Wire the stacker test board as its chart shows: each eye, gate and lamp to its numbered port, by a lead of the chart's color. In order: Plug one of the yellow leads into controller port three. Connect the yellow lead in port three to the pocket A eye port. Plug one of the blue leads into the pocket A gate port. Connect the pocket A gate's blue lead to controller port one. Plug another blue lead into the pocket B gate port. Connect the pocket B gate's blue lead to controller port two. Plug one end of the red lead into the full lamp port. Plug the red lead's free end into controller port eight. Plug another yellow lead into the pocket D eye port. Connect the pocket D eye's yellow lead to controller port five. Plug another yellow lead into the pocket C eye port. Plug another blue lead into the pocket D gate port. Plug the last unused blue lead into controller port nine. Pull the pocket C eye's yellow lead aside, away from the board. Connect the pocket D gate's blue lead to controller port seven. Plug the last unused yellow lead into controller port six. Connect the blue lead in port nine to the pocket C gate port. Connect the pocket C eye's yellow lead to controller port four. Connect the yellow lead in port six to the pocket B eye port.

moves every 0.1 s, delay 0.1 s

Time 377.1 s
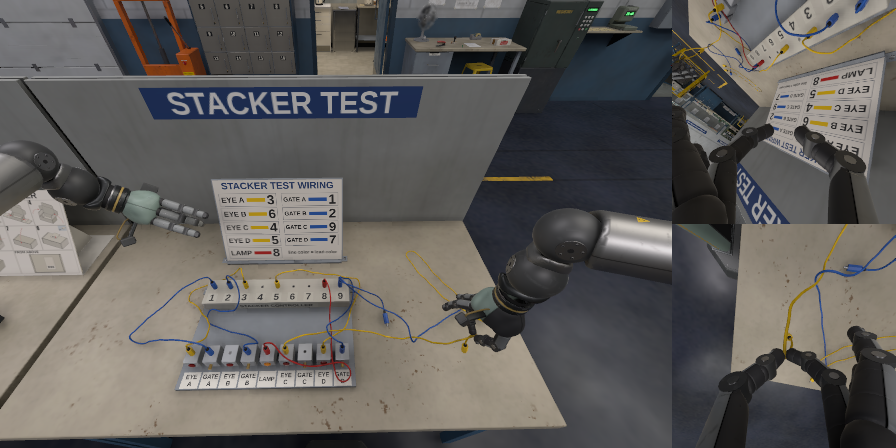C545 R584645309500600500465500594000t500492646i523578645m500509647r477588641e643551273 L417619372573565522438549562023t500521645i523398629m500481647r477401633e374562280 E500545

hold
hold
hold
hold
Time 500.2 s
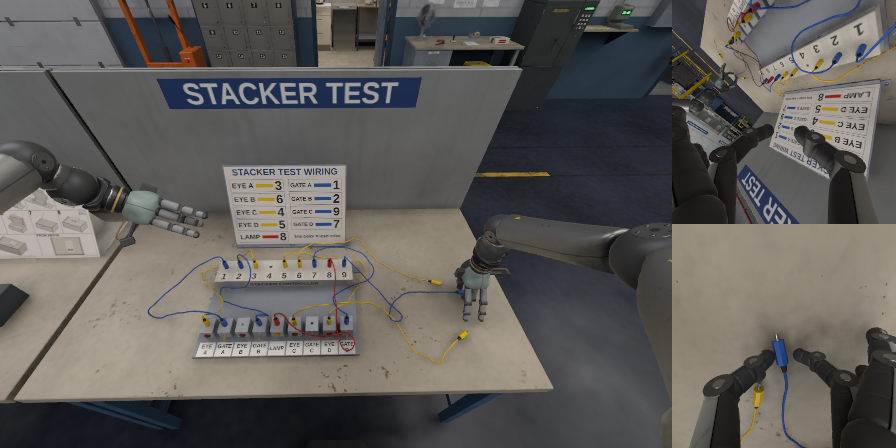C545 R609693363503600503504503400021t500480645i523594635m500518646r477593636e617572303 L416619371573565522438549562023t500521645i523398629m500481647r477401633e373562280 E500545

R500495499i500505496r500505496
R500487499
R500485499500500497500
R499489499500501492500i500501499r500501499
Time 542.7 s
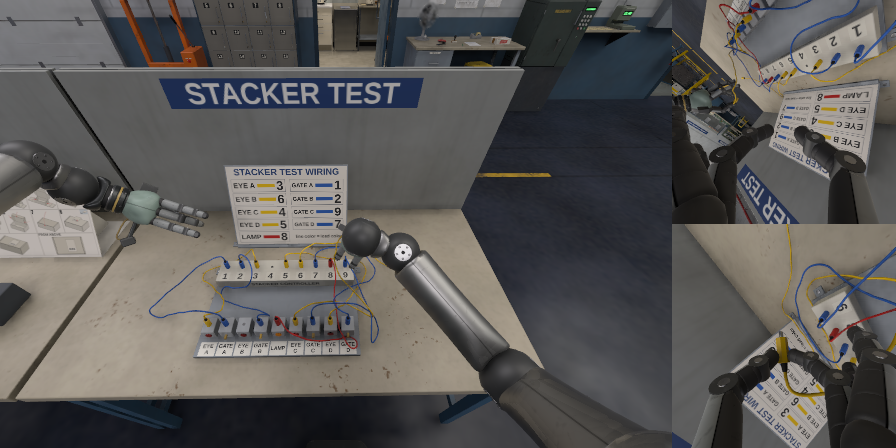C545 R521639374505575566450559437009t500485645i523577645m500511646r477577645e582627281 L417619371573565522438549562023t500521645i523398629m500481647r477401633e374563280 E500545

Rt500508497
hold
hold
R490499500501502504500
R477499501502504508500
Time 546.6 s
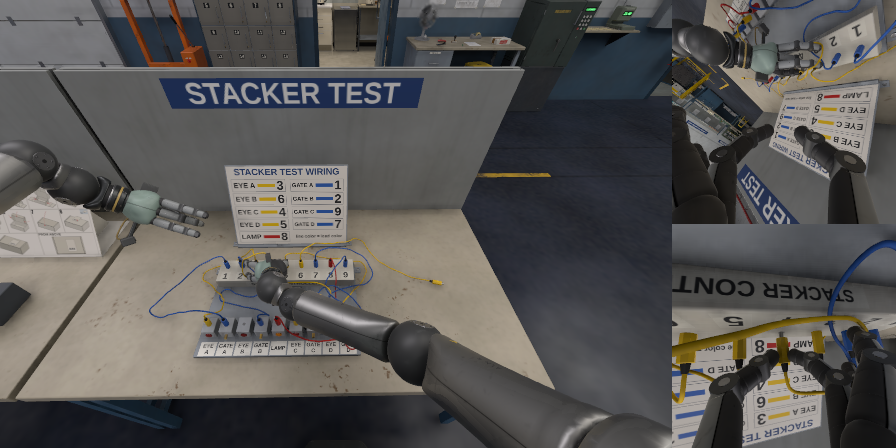C545 R450675379473560575405496469009t500486645i523577645m500512646r477577645e542618290 L417619371573565522438549562023t500521645i523398629m500481647r477401633e374562280 E500545

R501500499499500501500t500509496m500486494
R501501499t500511496m500483493
R501502499t500513495m500481491
R501502498t500514494m500478490
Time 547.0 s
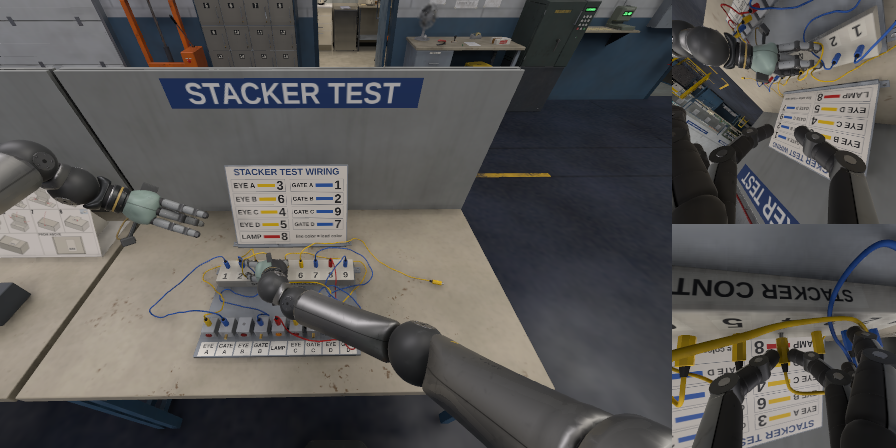C545 R450675380472560575405495469008t500486645i523577645m500512646r477577645e542618290 L417619372573565522438549562023t500521645i523398629m500481647r477401633e374563280 E500545

Rt500516493m500476488
Rt500517492m500474486
R501501499
hold
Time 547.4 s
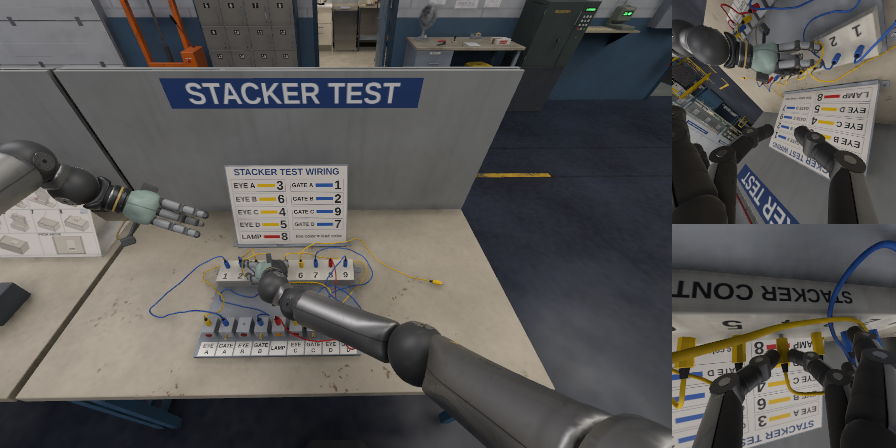C545 R450676379472560575405495469007t500486644i523577645m500511646r477577645e542618289 L417619372573565522438549562023t500521645i523398629m500481647r477401633e374563280 E500545

hold
R501502499499500500500t500520490i500501500m500470483r500501500
R501504500498500501500t500523488m500466479
R502506500
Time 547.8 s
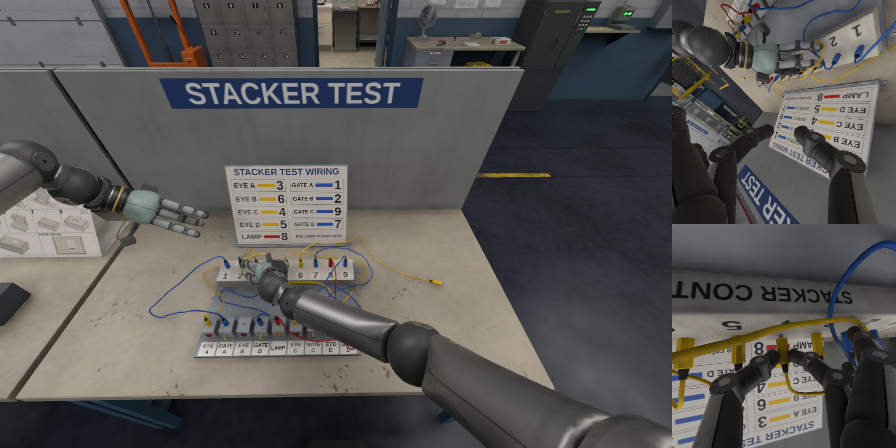C545 R450676380472561574405494469007t500487644i523578645m500511646r477577645e542618289 L417619372573565522438549562023t500521645i523398629m500481647r477401633e374563280 E500545

R502507500t500523488m500465478
R501509500
R501510500
R501508500
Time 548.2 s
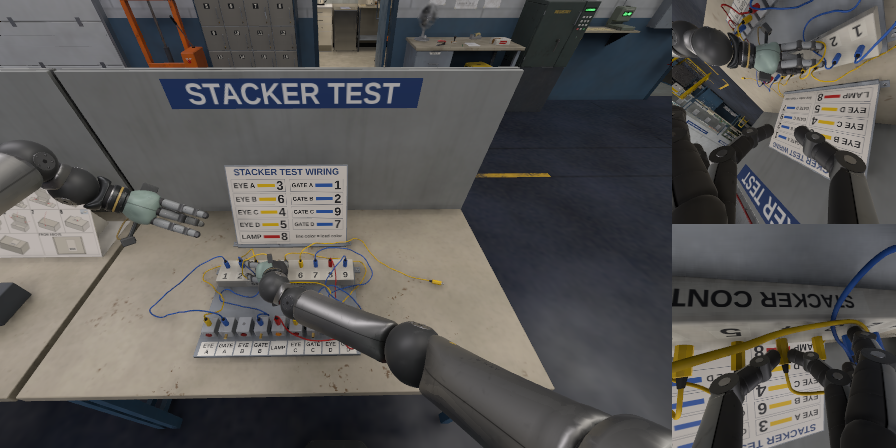C545 R450678381471561574405493469006t500487644i523578645m500511646r477578645e540618290 L417619372573565522438549562023t500521645i523398629m500481647r477401633e374563281 E500545

R501508500499500499500
hold
hold
hold
R501503499t500520490i500502499m500469482r500502499
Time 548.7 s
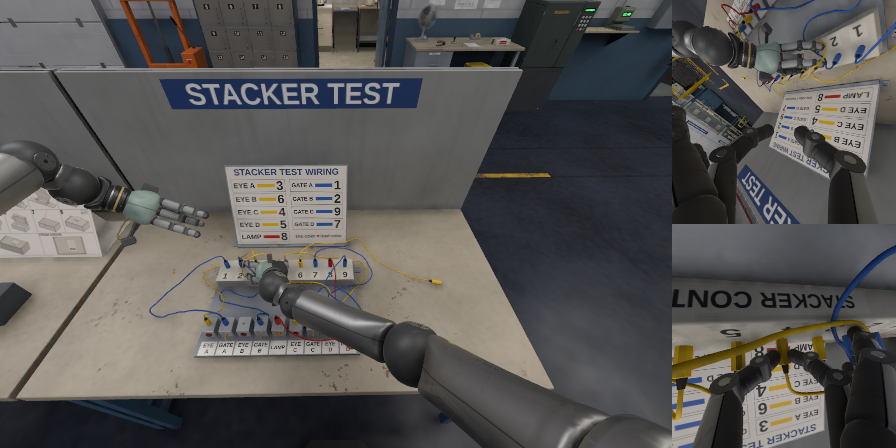C545 R449678381471561574405493469006t500487644i523578645m500511646r477578645e539618290 L417619372573565522438549562023t500521645i523398629m500481647r477401633e374563281 E500545

R501499499t500509496i500512494m500483492r500512494
R501498499t500497500i500520488m500501499r500520488
Rt500492501i500517490m500508501r500517489
Rt500492501i500515489m500509501r500515489
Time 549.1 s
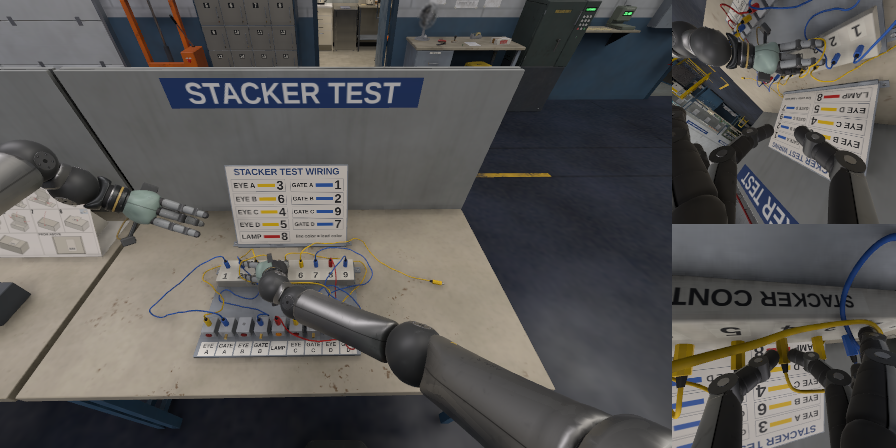C545 R450677380472562573405493469010t500485644i523590639m500512646r477589639e541618289 L417619372573565522438549562023t500521645i523398629m500481647r477401633e374562280 E500545

Rt500492501i500514488m500509501r500515487
Rt500496500i500511489m500504500r500515487
R500497497500500500500t500499500i500509491m500501500r500513488
R504497489496500498500m500499500r500510490
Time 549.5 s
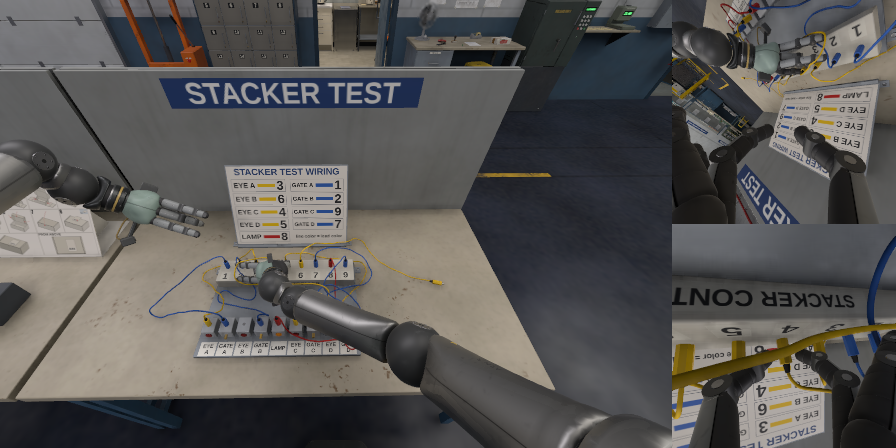C545 R450677380472562573405493469024t500479645i523605627m500521647r477603629e541618289 L417619371573565522438549562023t500521645i523398629m500481647r477401633e374562280 E500545

R507496479492500497500i500505495
R509490473488500496500i500502498r500503496
R508483473485500494500i500499500r500502498
R505477480486500493500i500497502
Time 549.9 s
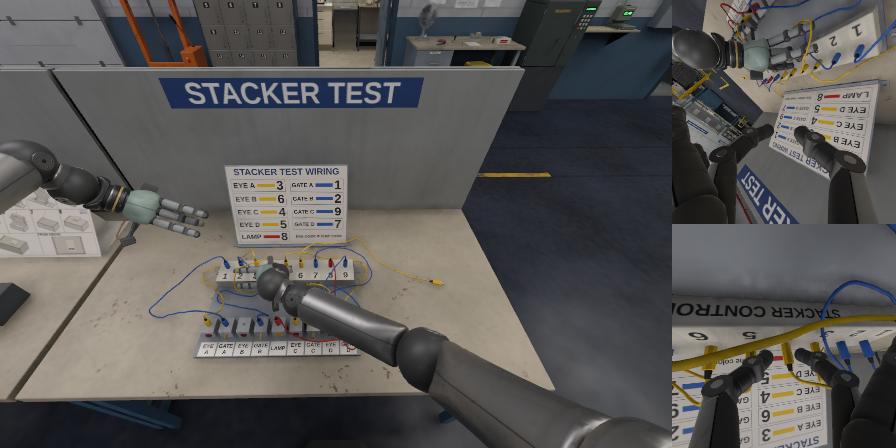C545 R454675371476573564405494471024t500478645i523609623m500520647r477606626e546621287 L417619371573565522438549562023t500521645i523398629m500481647r477401633e374562280 E500545

R504473487488500491500i500497503
R504474491495499489500i500499501r500505495
R505476494502499487500
R505480495504499488500i500499501
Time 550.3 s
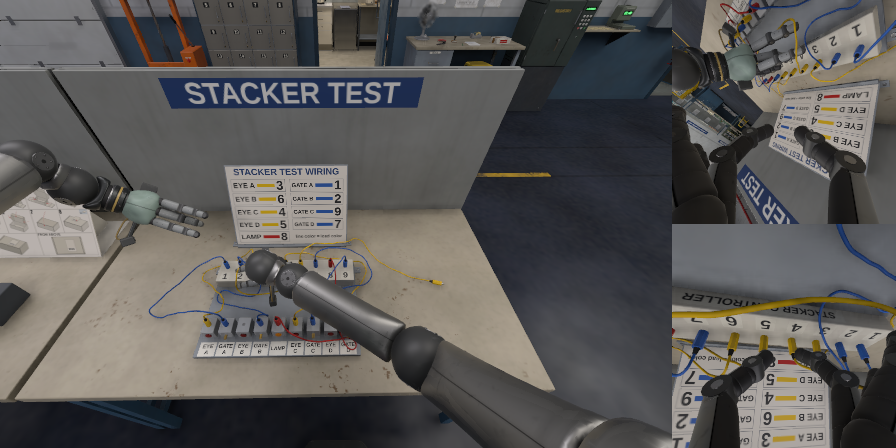C545 R457666367489583555404505472024t500478645i523604627m500520647r477600631e544620287 L417619371573565522438549562023t500521645i523398629m500481647r477401633e374562279 E500545

R503484496504499492500i500499501r500508491
R501490496i500499501r500509491
Ri500499501r500509490
Ri500499501r500510489
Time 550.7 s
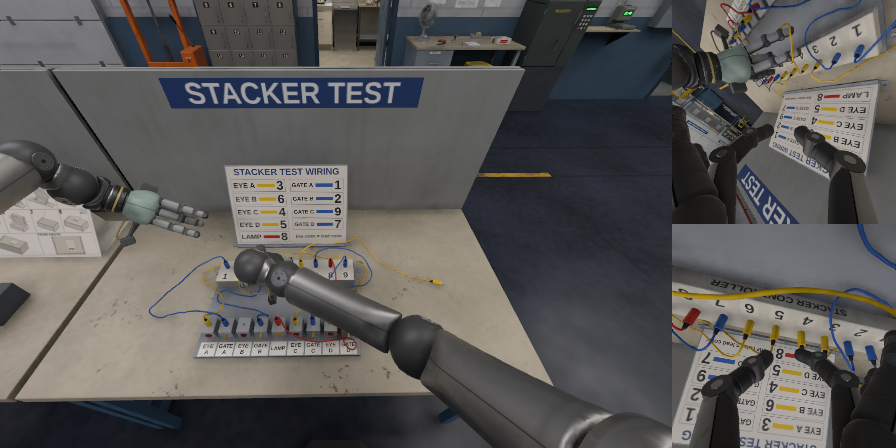C545 R459662366498581558405517473024t500478645i523603628m500520647r477600631e543617291 L417619371573565522438549562023t500521645i523398629m500481647r477401633e374562279 E500545

Ri500499501r500511488
Rr500511487
Rr500512487
Rr500512486
Rr500512486
Ri500495504r500503497
Ri500487510r500494505
Ri500487510r500488509
Ri500486509r500492506
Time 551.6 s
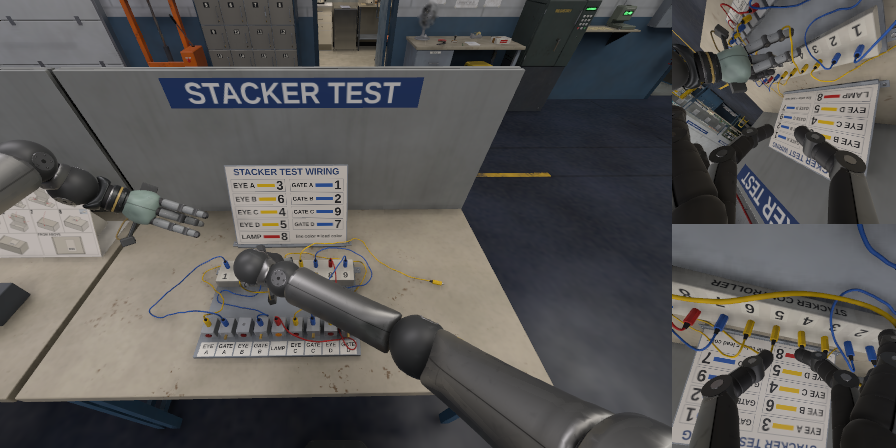C545 R459662366498581558405517473024t500478645i523595635m500520647r477596635e543617291 L417619371573565522438549562023t500521645i523398629m500481647r477401633e374562279 E500545

Ri500486508r500486509
Ri500486508r500486508
Ri500485507r500486507
Ri500485506r500485507
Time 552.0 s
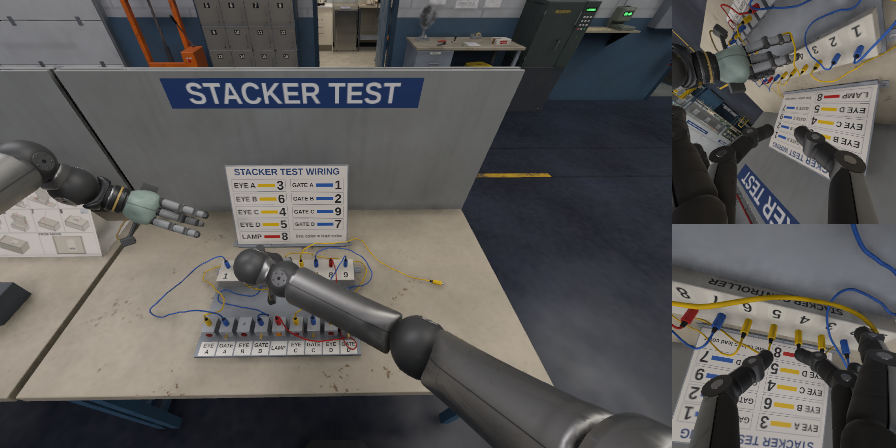C545 R459661366496581558405516472024t500478645i523580645m500520647r477579646e543617291 L417619371573565522438549562023t500521645i523398629m500481647r477401633e374562280 E500545

Ri500485505r500485506
Ri500484504r500484505
Ri500484504r500489503
Ri500484503r500493502
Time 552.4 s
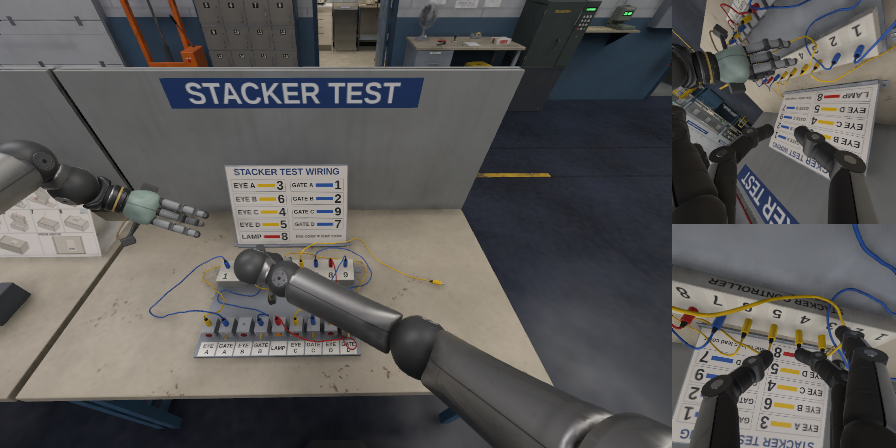C545 R459662366496581558405516472024t500478645i523564650m500520647r477564652e543617291 L417619371573565522438549562023t500521645i523398629m500481647r477401633e374562280 E500545

Ri500484502r500493501
R502497499i500519495r500518493
R502486499i500547481r500545475
R503473499500499499500r500544477
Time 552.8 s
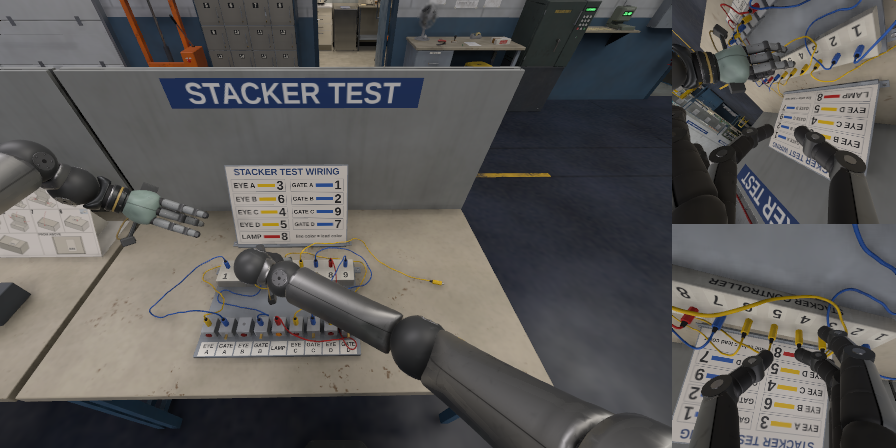C545 R459661366496581558405516472024t500478645i523550653m500520647r477557654e543617291 L417619371573565522438549562023t500521645i523398629m500481647r477401633e374562280 E500545

R510461500
R521457501499499498500i500513491r500512491
R536468501498498496500i500509493r500505496
R548483501497498495500
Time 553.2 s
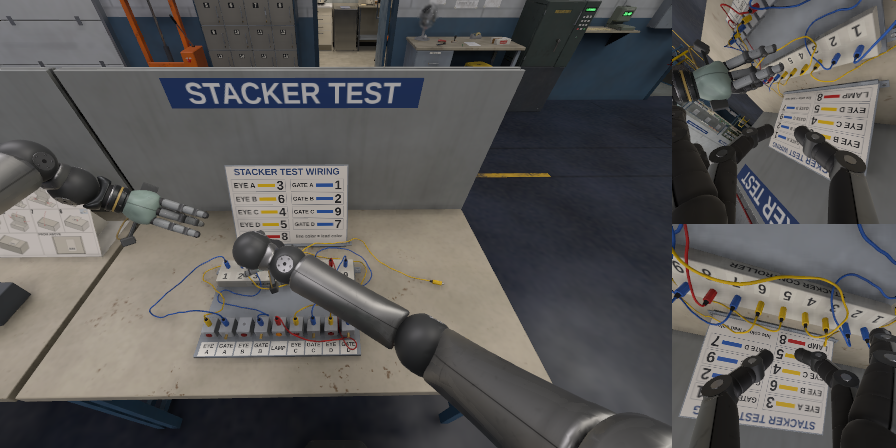C545 R464646367497581558406518470024t500478645i523596635m500520647r477600631e546617292 L417619371573565522438549562023t500521645i523398629m500481647r477401633e374562280 E500545

R555493502497498494500i500504496
R556497502497497494500
R555499502497497493500i500501499
R553499502497497492500
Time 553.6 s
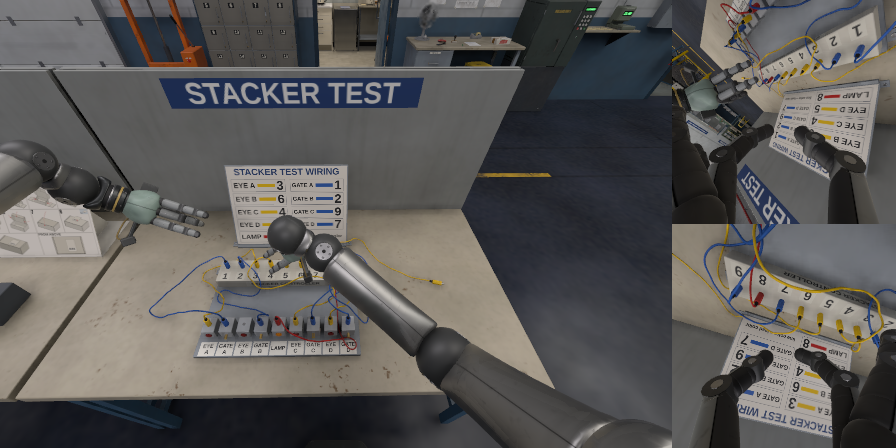C545 R486642368501584554409524466024t500478645i523602630m500520647r477602630e556623287 L417619371573565522438549562023t500521645i523398629m500481647r477401633e374563280 E500545

R554499502496496492500
R556499502495495491500
R555499502495495491500
R555499503495495491500
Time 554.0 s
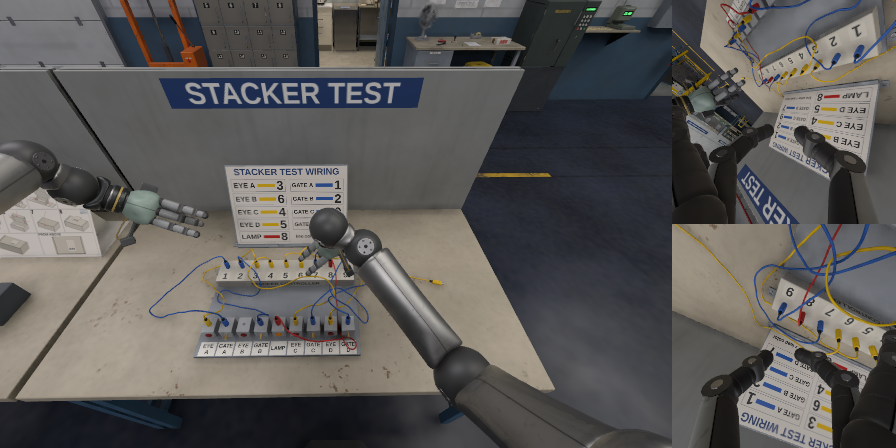C545 R509642369508586550415532458024t500478645i523603629m500520647r477602630e563628281 L417619371573565522438549562023t500521645i523398629m500481647r477401633e374562280 E500545

R555499503494495490500
R555498502493494490500
R553498502493494490500e510499501
R553499502492494489500e513497504
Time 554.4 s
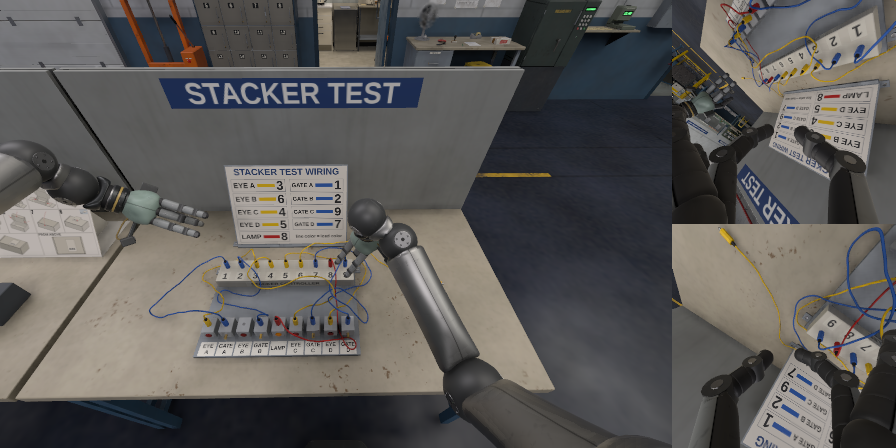C545 R536642371518589542425540447024t500478645i523603629m500520647r477602630e567631278 L417619371573565522438549562023t500521645i523398629m500481647r477401633e374562280 E500545

R556499503491493488500
R555499503490492489500
R555498503489492489500
R554499502489492489500
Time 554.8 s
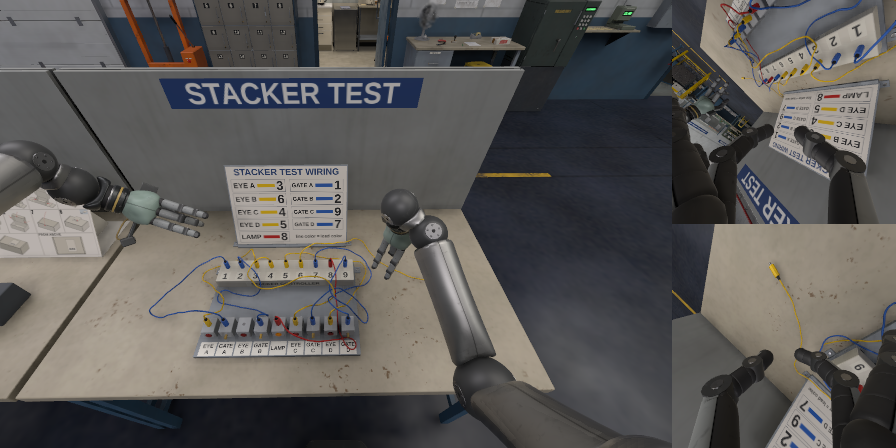C545 R560642373529590532439543433024t500478645i523603629m500520647r477602630e572629280 L417619371573565522438549562023t500521645i523398629m500481647r477401633e374563280 E500545

R553500502489492489500
R551504502488492489500
R542514502487492490500
R532527501486492490500
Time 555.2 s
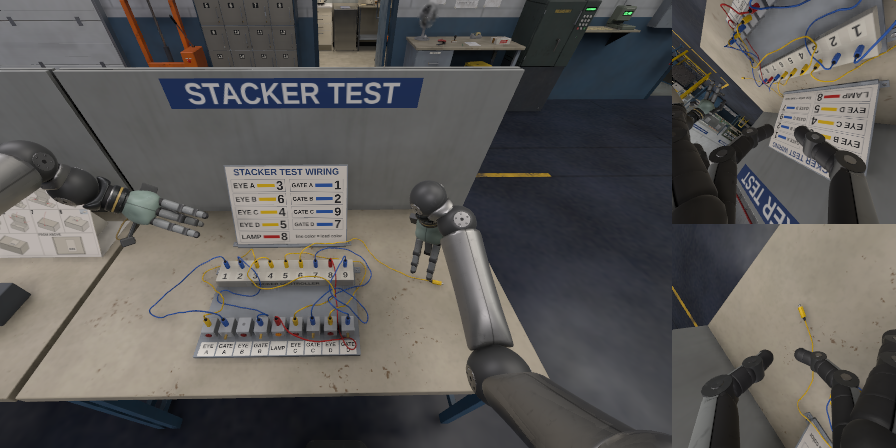C545 R582644374541589520455538419024t500478645i523603629m500520647r477602630e580625284 L417619371573565522438549562023t500521645i523398629m500481647r477401633e374563280 E500545

R518538500486491490500
R506543499486492491500
R501544499486492492500
R500542499486492493500
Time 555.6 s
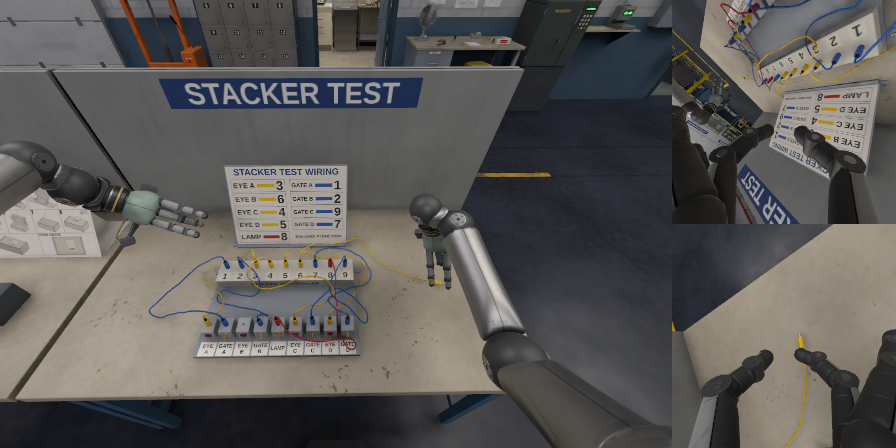C545 R588661375552585506471524407024t500478645i523603629m500520647r477602630e584621289 L416619371573565522438549562023t500521645i523398629m500481647r477401633e374563280 E500545

R501542498486493494500
R501540498486494495500
R501533498490495496500
R502524498495497498500
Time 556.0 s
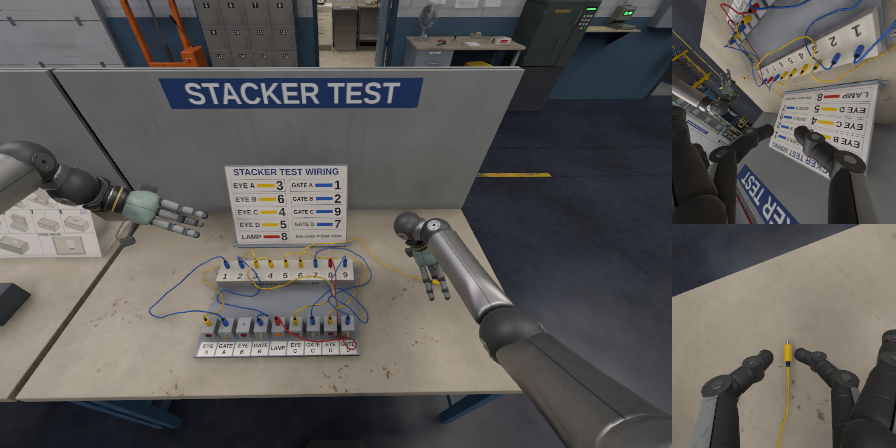C545 R588677375559580496482508402024t500478645i523603629m500520647r477602630e582615295 L416619371573565522438549562023t500521645i523398629m500481647r477401633e374562280 E500545

R501513498498499500500
hold
hold
hold
